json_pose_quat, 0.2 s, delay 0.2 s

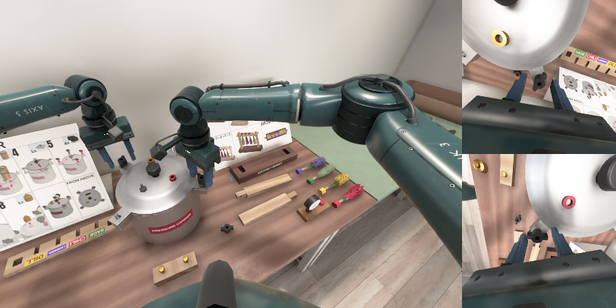R 457 57 192, 0 0 -100, 68 73 0, 48. L 539 296 194, 0 0 -100, -52 85 0, 48. Base. Camera 114 -5 569, 75 -4 -65, -6 -100 0
{"right": {"position": [0.457, 0.057, 0.192], "rotation": [0.002, 0.366, 0.930, 0.001], "gripper": 0.048}, "left": {"position": [0.539, 0.296, 0.194], "rotation": [0.000, -0.272, 0.962, 0.001], "gripper": 0.048}, "base": [0.000, 0.000, 0.000]}

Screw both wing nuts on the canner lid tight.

{"right": {"position": [0.455, 0.058, 0.192], "rotation": [0.001, -0.093, 0.996, 0.001]}, "left": {"position": [0.540, 0.297, 0.194], "rotation": [0.000, -0.685, 0.728, 0.001]}}
